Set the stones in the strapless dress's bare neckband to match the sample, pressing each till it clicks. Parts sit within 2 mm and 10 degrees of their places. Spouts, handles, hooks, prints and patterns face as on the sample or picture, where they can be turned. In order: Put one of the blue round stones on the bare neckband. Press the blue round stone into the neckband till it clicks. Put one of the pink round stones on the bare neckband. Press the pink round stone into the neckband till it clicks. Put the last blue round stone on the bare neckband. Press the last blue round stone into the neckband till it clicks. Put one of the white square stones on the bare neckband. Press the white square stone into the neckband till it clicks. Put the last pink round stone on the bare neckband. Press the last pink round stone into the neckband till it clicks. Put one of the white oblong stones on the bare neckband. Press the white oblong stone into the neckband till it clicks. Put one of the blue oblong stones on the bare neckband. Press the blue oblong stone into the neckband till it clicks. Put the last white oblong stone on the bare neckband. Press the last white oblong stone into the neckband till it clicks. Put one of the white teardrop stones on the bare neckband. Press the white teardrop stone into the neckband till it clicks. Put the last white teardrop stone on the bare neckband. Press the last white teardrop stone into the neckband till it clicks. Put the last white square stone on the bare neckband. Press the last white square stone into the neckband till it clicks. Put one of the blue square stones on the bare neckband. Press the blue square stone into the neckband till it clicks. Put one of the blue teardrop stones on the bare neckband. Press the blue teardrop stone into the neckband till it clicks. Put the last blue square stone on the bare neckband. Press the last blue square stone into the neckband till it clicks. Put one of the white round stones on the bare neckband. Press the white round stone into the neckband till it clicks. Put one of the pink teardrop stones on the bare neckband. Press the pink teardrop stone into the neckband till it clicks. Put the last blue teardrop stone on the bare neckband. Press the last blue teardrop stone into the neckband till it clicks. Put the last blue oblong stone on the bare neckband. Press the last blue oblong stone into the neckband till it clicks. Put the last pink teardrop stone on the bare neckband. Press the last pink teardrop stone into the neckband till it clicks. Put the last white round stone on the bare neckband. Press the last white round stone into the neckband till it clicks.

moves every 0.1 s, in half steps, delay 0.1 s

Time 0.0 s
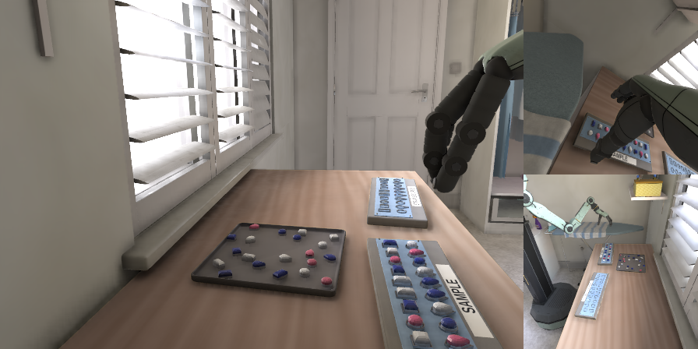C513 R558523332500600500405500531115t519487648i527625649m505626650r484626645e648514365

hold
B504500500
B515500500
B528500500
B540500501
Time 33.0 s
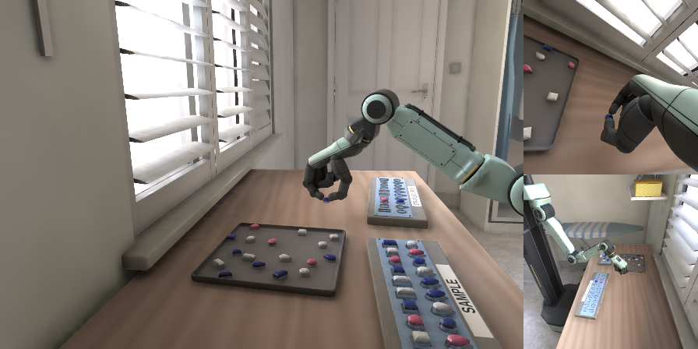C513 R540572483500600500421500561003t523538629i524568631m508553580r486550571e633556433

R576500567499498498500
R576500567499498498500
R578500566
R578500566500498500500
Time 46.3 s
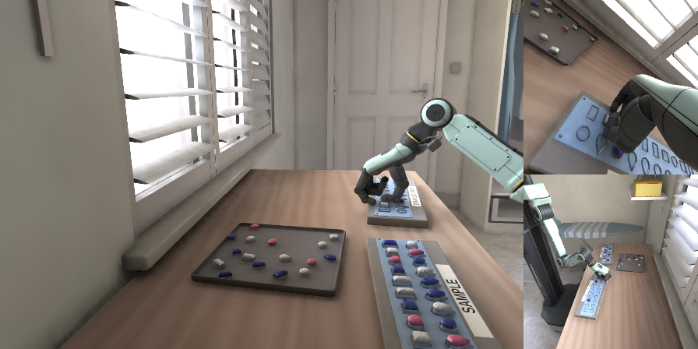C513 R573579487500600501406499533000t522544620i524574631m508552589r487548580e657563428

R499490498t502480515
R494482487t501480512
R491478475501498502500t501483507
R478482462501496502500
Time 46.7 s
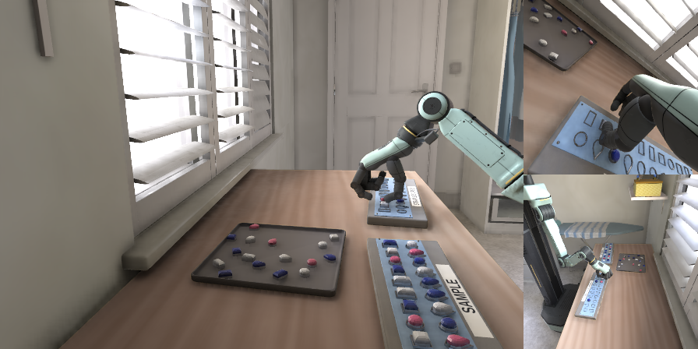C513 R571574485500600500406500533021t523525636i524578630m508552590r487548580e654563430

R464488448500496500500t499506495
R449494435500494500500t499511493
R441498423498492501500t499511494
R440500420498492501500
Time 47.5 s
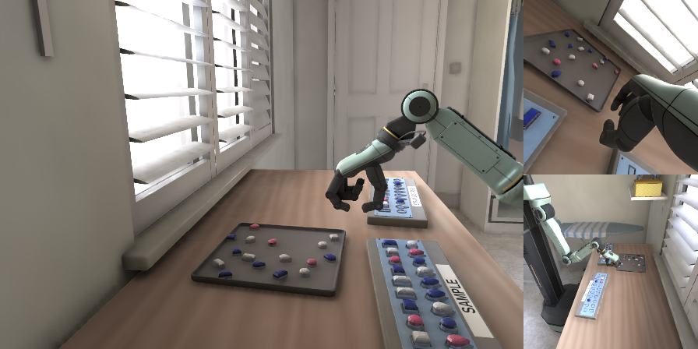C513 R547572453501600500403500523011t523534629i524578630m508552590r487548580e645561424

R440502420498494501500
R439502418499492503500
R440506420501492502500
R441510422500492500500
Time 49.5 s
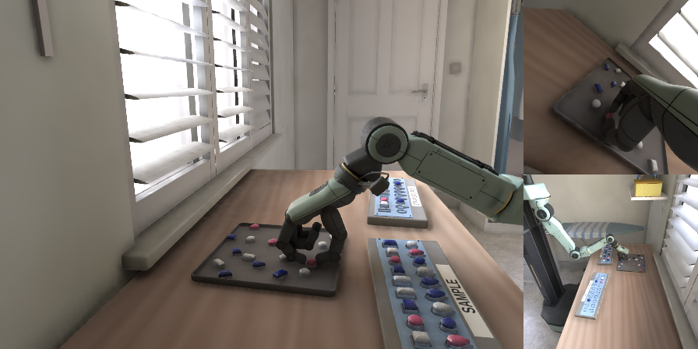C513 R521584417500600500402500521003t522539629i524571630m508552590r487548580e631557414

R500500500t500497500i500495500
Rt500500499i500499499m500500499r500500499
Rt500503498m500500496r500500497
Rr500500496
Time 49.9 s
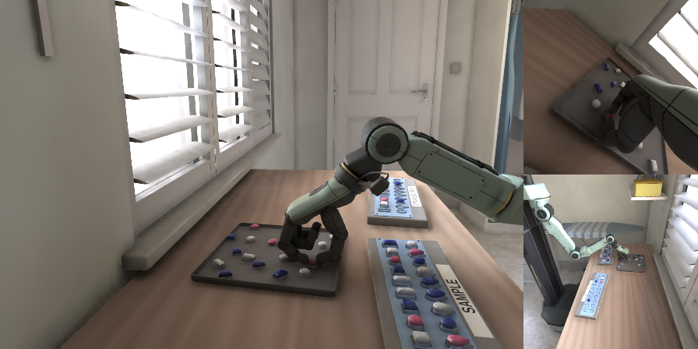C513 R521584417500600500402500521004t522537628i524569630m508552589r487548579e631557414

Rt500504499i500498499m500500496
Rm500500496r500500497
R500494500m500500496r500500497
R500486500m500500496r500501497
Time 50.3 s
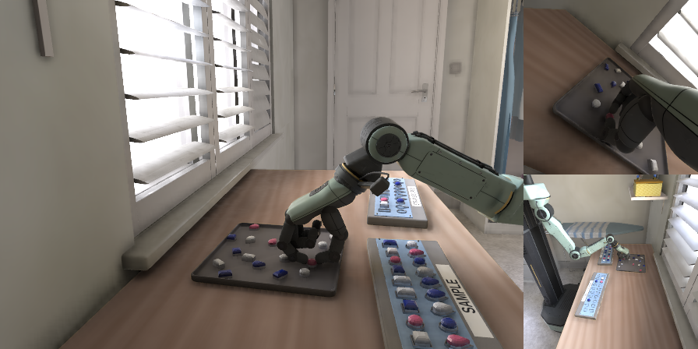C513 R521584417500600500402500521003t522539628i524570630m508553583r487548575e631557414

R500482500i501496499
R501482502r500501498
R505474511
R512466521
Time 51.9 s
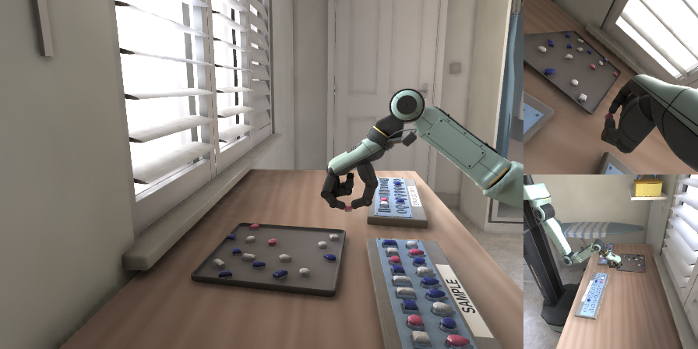C513 R549573465500600500401500515003t522539628i525569631m508553580r487550571e643560429

R549500585
R550500587499498498500
R549498585500498500500
R549500585502498499500
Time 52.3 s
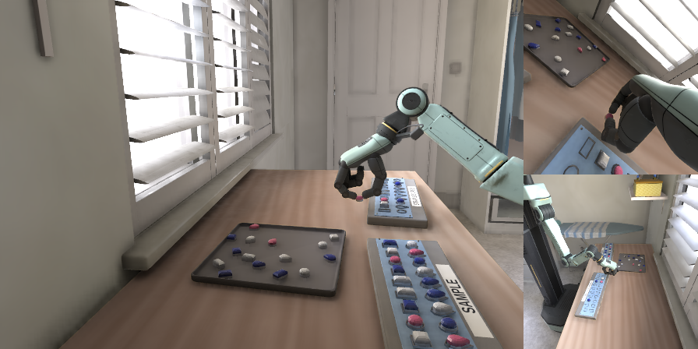C513 R561572487499600500401499513003t522539628i525569631m508553580r487550571e646559437

R549500585502498499500
R550498587502498499500
R552500586499496498500
R549500585
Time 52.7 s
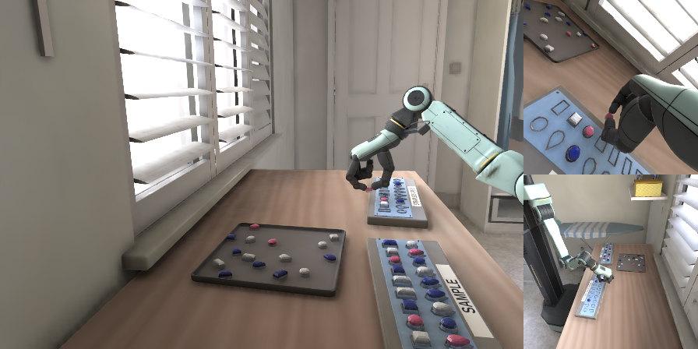C513 R572572506500600500401500510003t522539628i525569631m508553580r487550571e648557447

R549500585502498499500
R551500584502498499500
R548498582500498500500
R546500578500498500500
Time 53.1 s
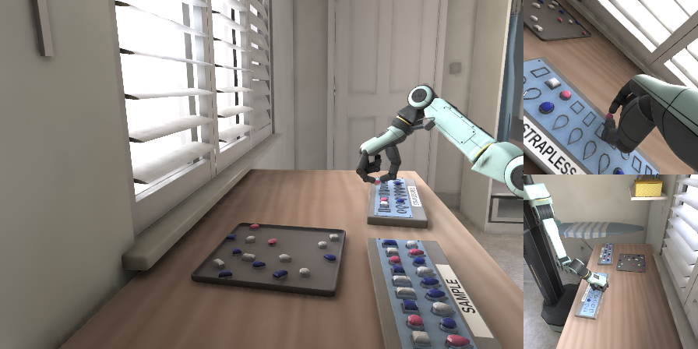C513 R583572524499600499400500509003t522539628i525569631m508553580r487550571e649552458

R539504566502498499500
R530506552t501503500i500496498r500501500
R521512537
R513518523
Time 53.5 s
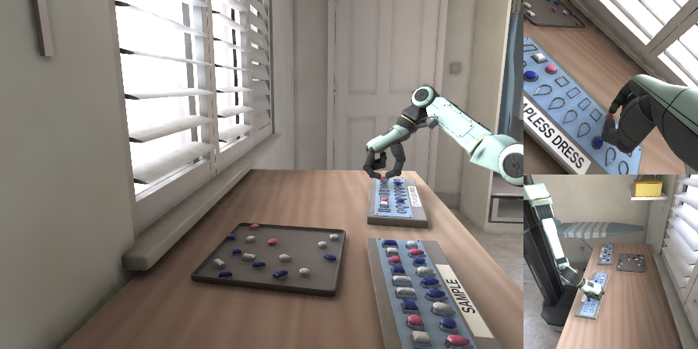C513 R590574536500600500400500507003t522538629i524569631m508552580r487550571e651549465

R507512510
hold
R499500498
hold
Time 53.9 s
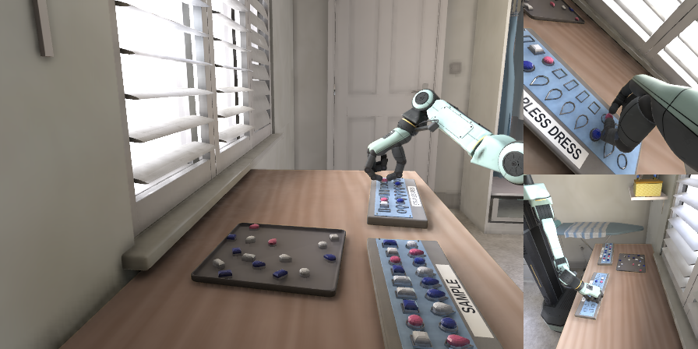C513 R591576538500600500400500508003t523538630i524569631m508552580r487550571e652548466

R499500498500498500500
hold
R500504500t500502499i500499499
R498514501t499500500i500499500
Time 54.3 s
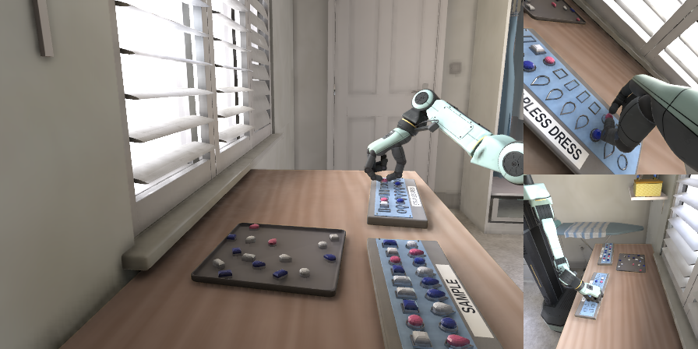C513 R591576538500600500400500507003t523538630i524569631m508552580r487550571e652548466

R498514501t500499500i500501500
R500504500
R502496499t501498500i500502500
R502486499t500498500
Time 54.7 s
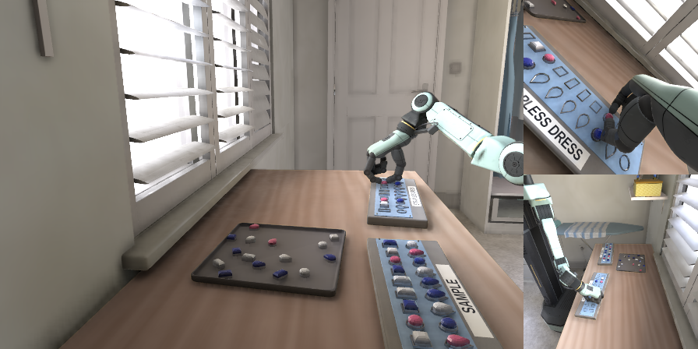C513 R591577538500600500400500507004t523537629i524570631m508552580r487550571e652549466

R502484499t500499500i500504500m500500504r500499504
R500490500t499502500m500500506r500499506
Rm500500507r500499506
Rm500500505r500499504
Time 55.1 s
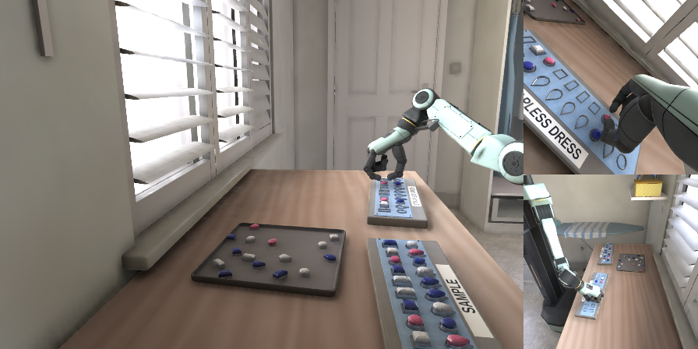C513 R591575538500600500400500507006t522538629i524574631m508552586r487549577e651548466

Rt500501499r500499503
R493502499m499500502
R478502501
R478512501
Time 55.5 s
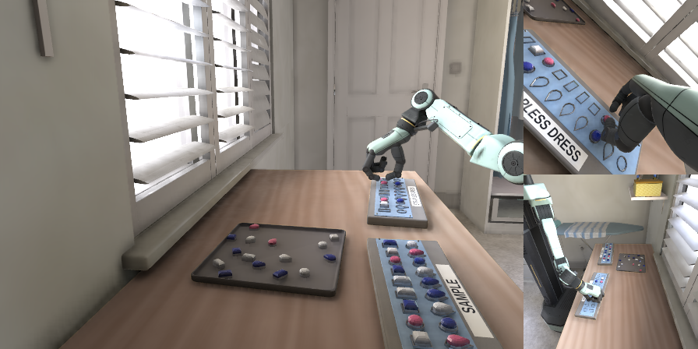C513 R590576538500600500400500507005t522539629i524574631m508552589r487548580e651548466

R491528500
R502538499
R505550498t500499503
R505552498t500497506
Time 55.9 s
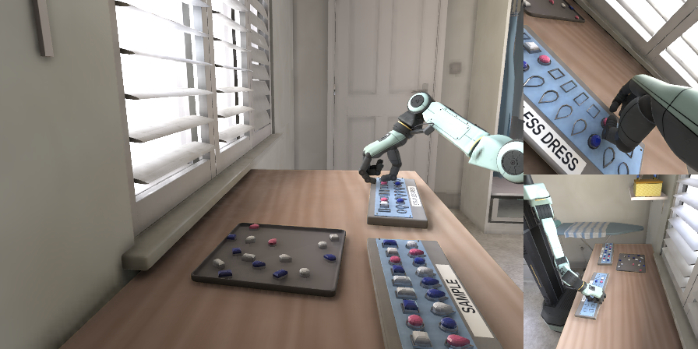C513 R588578538500600501400500507001t522543623i524574631m507552589r487548580e650548466

R501548497t500495509
Rt500492511
Rt500490512
Rt499489513
R498530496t500482514i499504500
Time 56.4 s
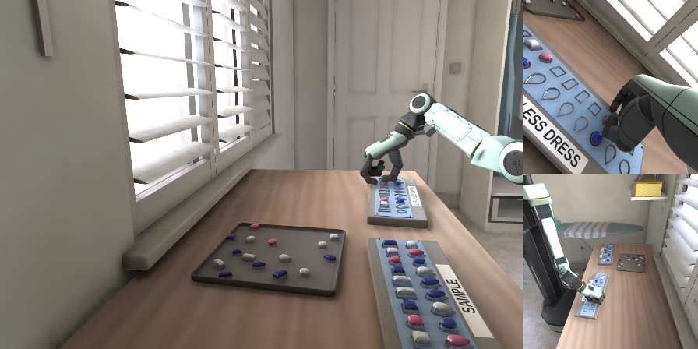C513 R589578538500600501400500507000t523545621i524574631m507552589r487548580e651548466

R499500498t500478513i499508500
R495484494t500474511
R493478484498502501500t500477507
R482480469t500485502
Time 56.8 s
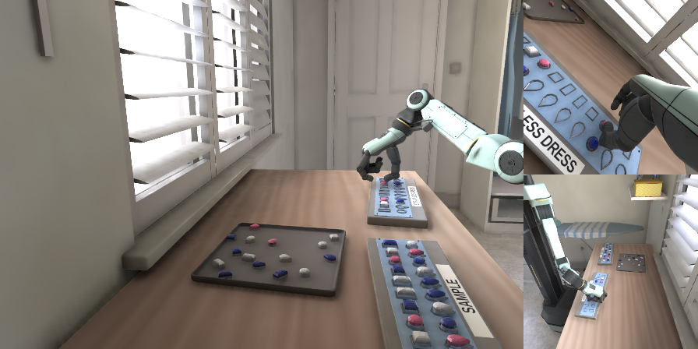C513 R587575537501600500400501507022t522526633i523581631m507552589r487548580e650548466

R465484457501504502500t500505496
R450492443500506500500t500511495
R437498429500506500500t500512495
R432500421500506500500
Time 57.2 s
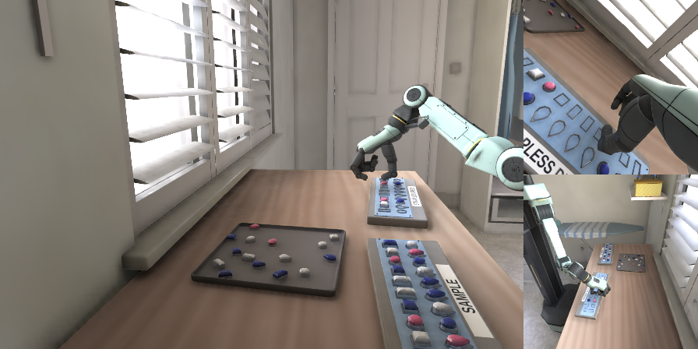C513 R579572527500600500401500511021t522526630i523582631m507552589r487548580e647550461

R433500419500506500500
R431500419500508500500t500501500
R431500419501508502500
R432500421499506503500
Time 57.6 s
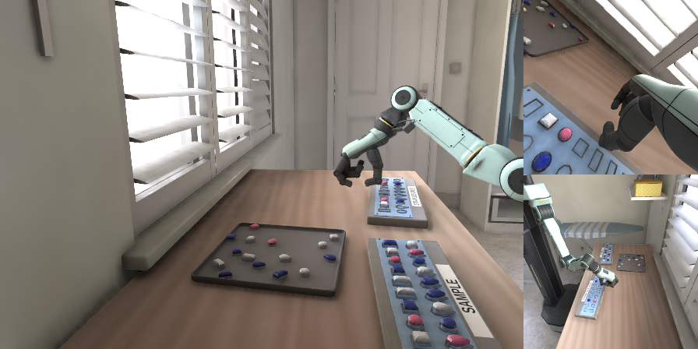C513 R564572509501600500401501516017t522531629i523582631m507552589r487548580e643554451

R432502421498506501500
R432500421500506500500
R431500419501506502500
R431500419500506500500
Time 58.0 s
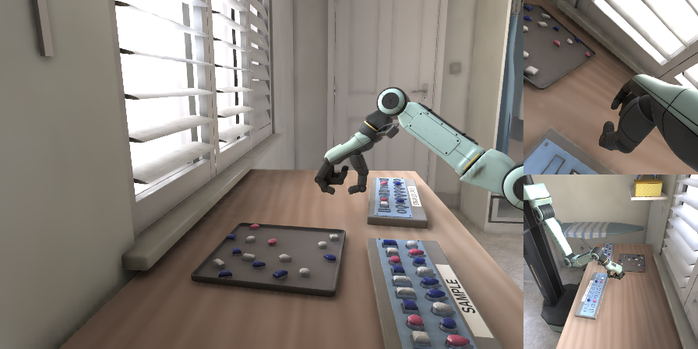C513 R546573489500600500402500522017t522531629i523582631m507552589r487548580e637555440

R432500421500508500500
R432500421499508503500
R433500419499506503500
R433500419500506500500
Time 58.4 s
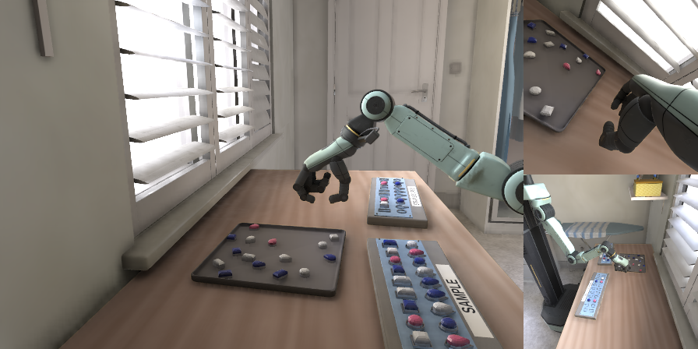C513 R531572471500600500404500527017t522531629i523582631m507552589r487548580e630554434

R431500419500506500500
R430500422501506502500
R432500421501508502500
R433500419499508503500
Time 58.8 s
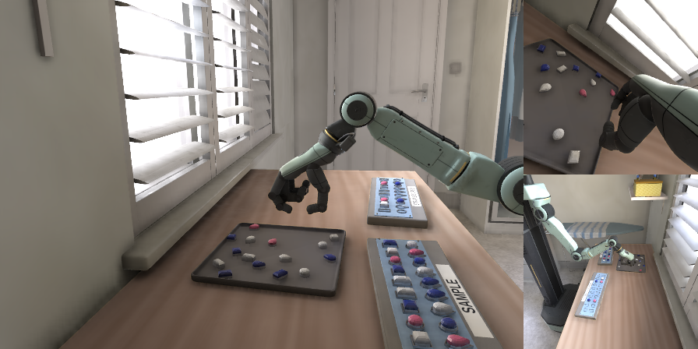C513 R518573455501600500405501531017t522531629i523582631m507552589r487548580e623552429

R433504419499506503500
R432508423500506500500
R433510425500506500500
R443516431501506502500
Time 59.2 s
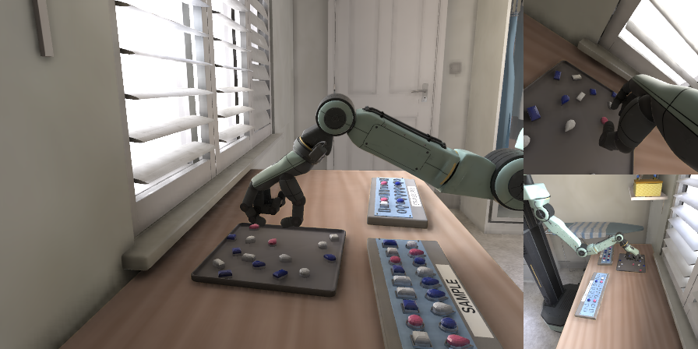C513 R503574438501600500407501537017t522531629i523582631m507552589r487548580e613547422

R452520443
R466526458499502503500
R478530475499502503500
R488526488
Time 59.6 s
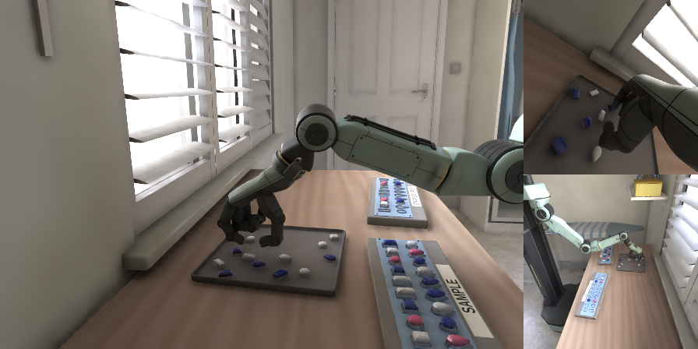C513 R493579426500600500408500539017t522531629i523582631m507552589r487548580e606541416

R496510495
R500502500
hold
hold
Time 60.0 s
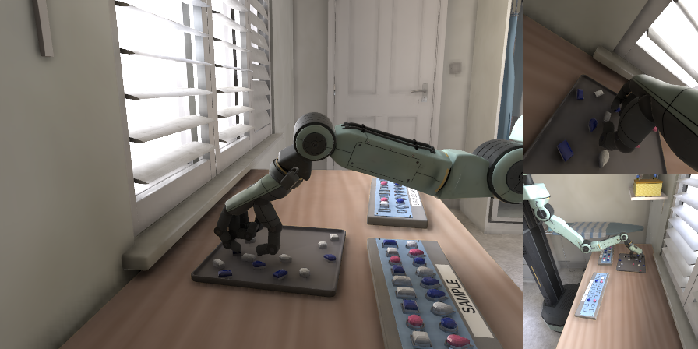C513 R492581425500600500408500540017t522531629i523582631m507552589r487548580e606541415

hold
R497506499t500501500i500498499
R495512498500502500500t500504500i500494500
R497510497
R499506498500500500500t500504500i500495500
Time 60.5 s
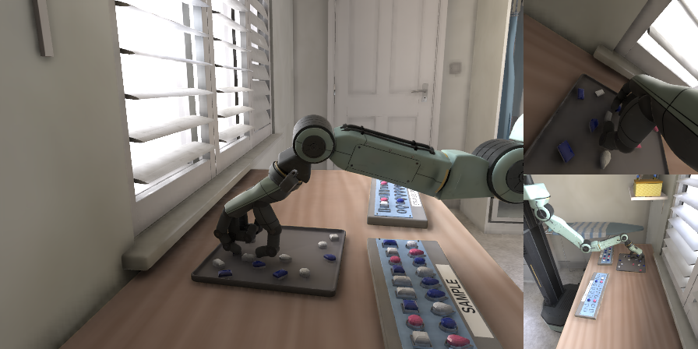C513 R491583425500600500408500540015t522532629i523580631m507552589r487548580e606541415

R500504500i501494500
Rt500502500i501494500
Rt500502500i501495500
Rt500500499i500499498
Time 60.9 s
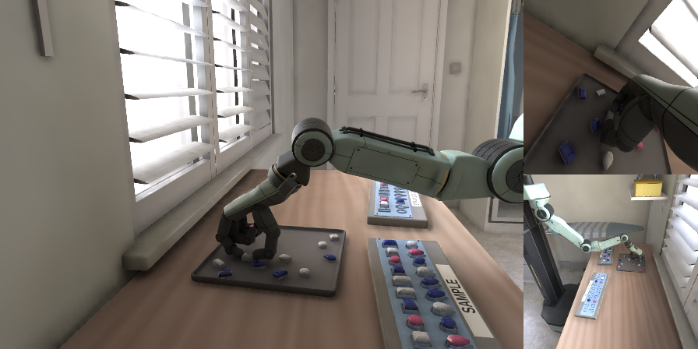C513 R491584425500600500408500540008t522535629i524573632m507552589r487548580e606541415

Rt500502498i500498497m501500497r500500497
Ri500498498m501500496r500500496
Rt501503499i501496499
Rm500500496r500500496
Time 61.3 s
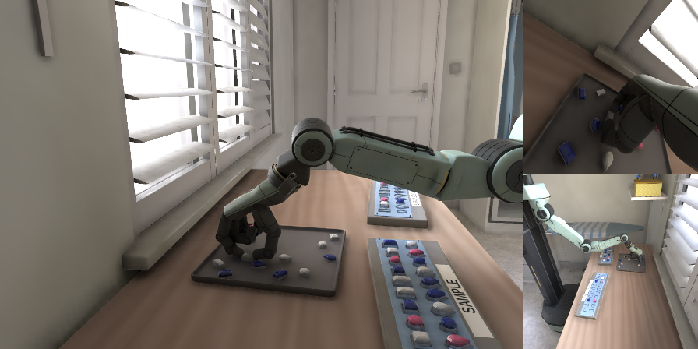C513 R491584425500600500408500540008t522536628i524574630m508552587r487548577e606541415

R500494500m500500496
R500488500m500500496r500501497
R500482500
R501480502
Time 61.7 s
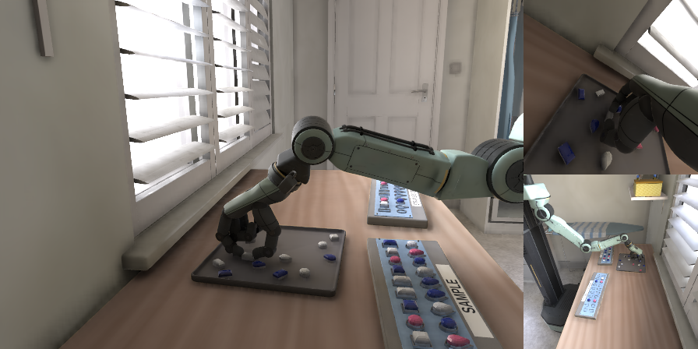C513 R491582425500600500408500540008t523536629i524573631m508552582r487549573e605541415

R509472509m500501499r500501499
R519466518
R535470530
R548476544499498498500
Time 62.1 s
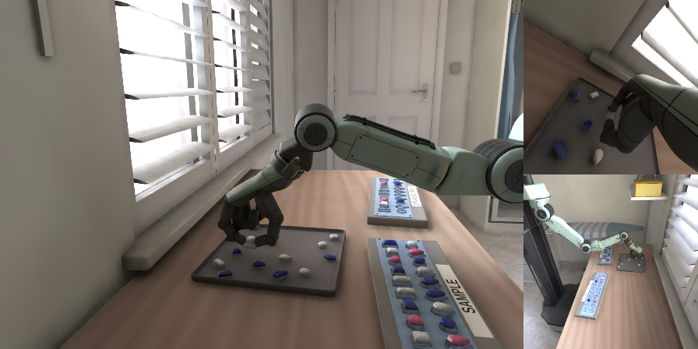C513 R494576428499600500408499540008t523536629i524573631m508553580r487550572e608542416

R562486560
R573492570500498500500
R579496574
R580498576499498498500
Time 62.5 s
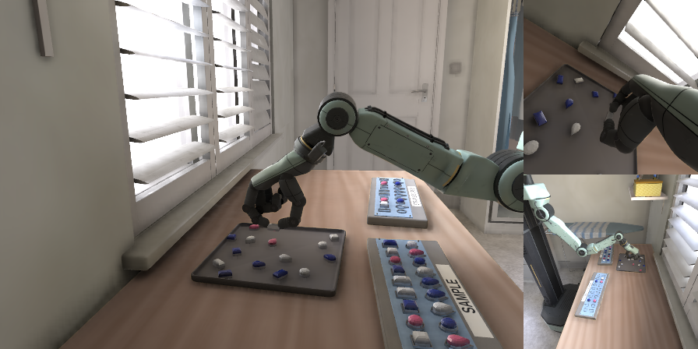C513 R506573439499600500408499539008t523536629i524573631m508553580r487550572e615548421

R578502577
R578502575501498497500
R579502574
R579500574
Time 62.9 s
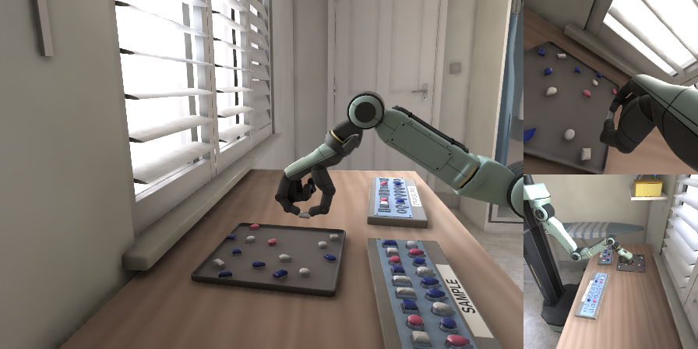C513 R524572456500600500407500538008t523536629i524573631m508553580r487550572e627554427

R578500575499498498500
R578502575
R578502575
R579500574500498500500
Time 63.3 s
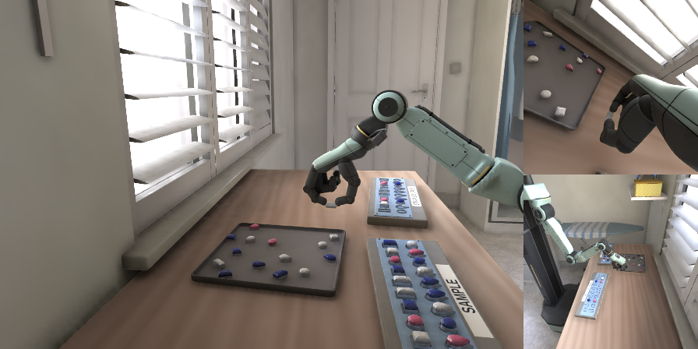C513 R541572472500600500407500537008t523536629i524573631m508553580r487550572e638558431

R579500574
R578500575501498497500
R577500573501498497500
R577500573
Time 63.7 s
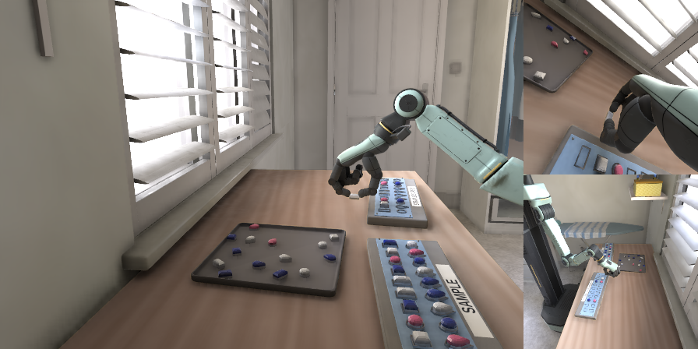C513 R561572491500600500406500535008t523536629i524573631m508553580r487550572e647560436

R576500571
R572500566499498498500
R561504558
R547508547
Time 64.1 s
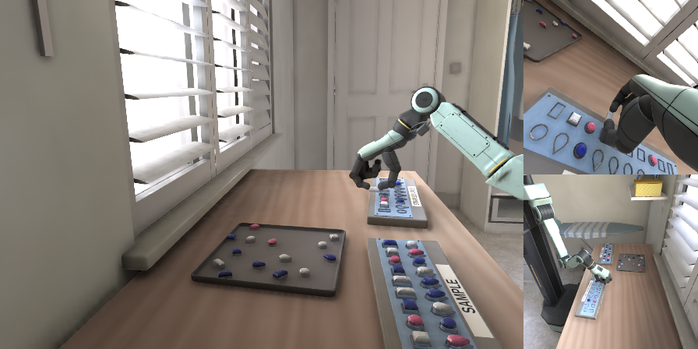C513 R575572504499600500406500534008t523536629i524573631m508553580r487550572e651560440

R531514530
R519516518502500499500
R510512508
hold
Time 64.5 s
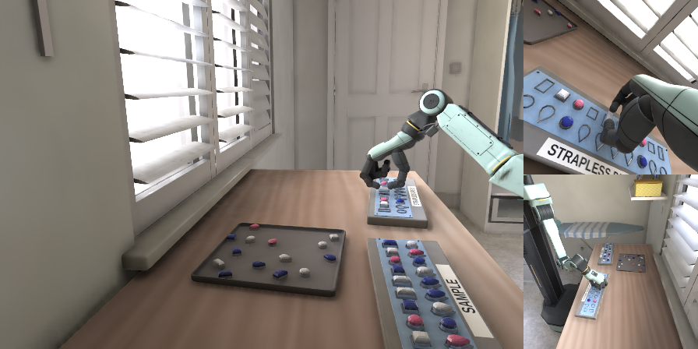C513 R583575512500600500406500534008t523536629i524573631m508553580r487550572e654559443

hold
hold
R500510500500496500500t500501499i500498499
R500518500500494500500t499500500i500499500
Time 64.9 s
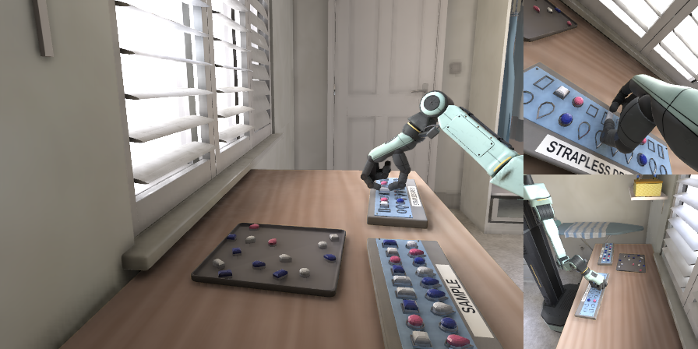C513 R584577512500600500405500532008t523536629i524573631m508553580r487550572e654560442

Rt500499500i500501500
R500498500
R500490500t500498500i500502500
R500482500t500498500i500502500
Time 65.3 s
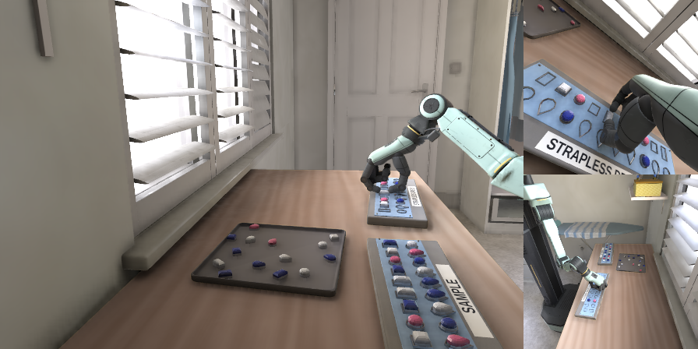C513 R584577512500600500405500531010t523535629i524574631m508553580r487550572e654560442

Rt500499500i499503500m500499504r500499504
Rt500501500m500499506r500499506
Rt500502500m500500507r500499506
Rm500500505r500499504
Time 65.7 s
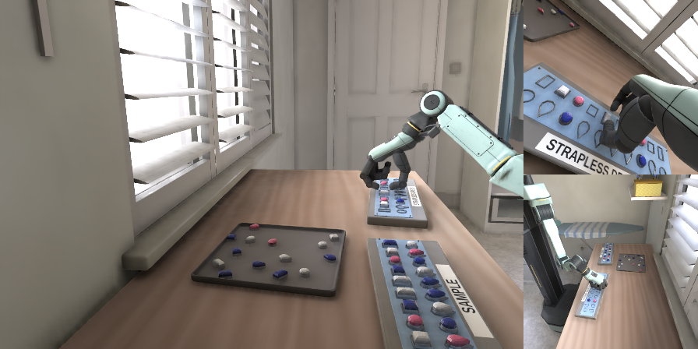C513 R584575512500600500405500531011t523534629i523577631m508552585r487549576e654559443

R498498501
R482500504
R468506508m499500501r500500501
R478520505
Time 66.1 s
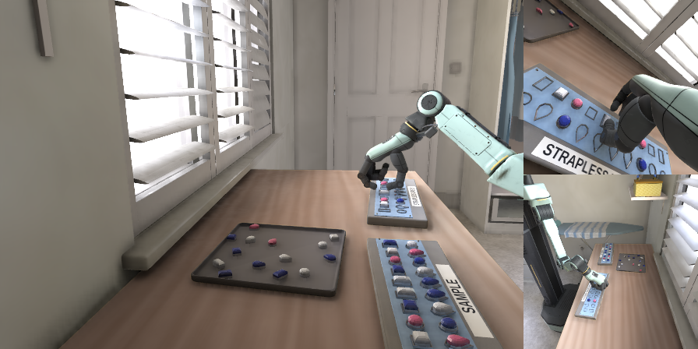C513 R581576512500600500405500531010t523535629i523577631m508552589r487548579e653559444

R496534502m500500501
R505546498
R507554497
R504552498t500496505
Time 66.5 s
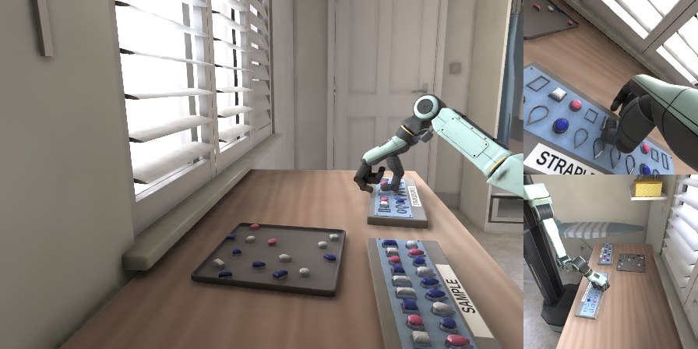C513 R580578513500600501405499531006t522539623i523577631m508552590r487548580e652559444

Rt500494508
Rt500492510
Rt500491512
R500540500t500488512i500502499
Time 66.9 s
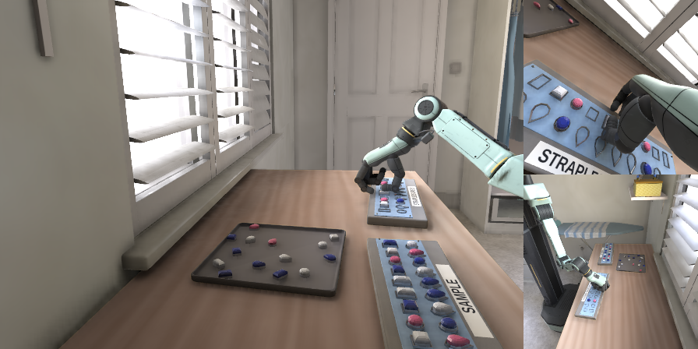C513 R580579513500600501405500531006t522540621i523577631m508552590r487548580e652559443

R500516500t500487513
R499488498t500485513
R493478490t499484512
R488478479499498503500t499486508
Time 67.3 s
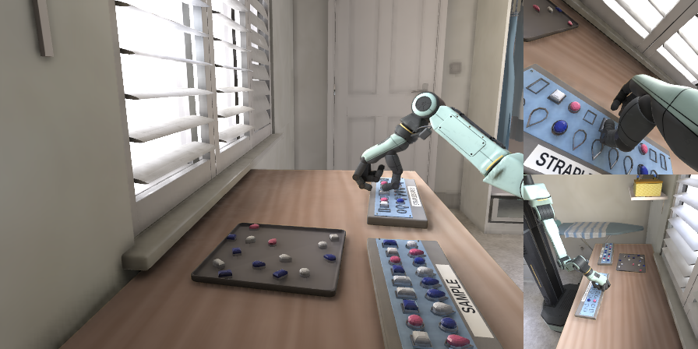C513 R579576513501600500405501531015t522532631i523579630m508552590r487548580e651559445

R473482464501496502500
R457488454501494502500t501505496
R443496442500492500500t501510493
R434498431500492500500t501510493
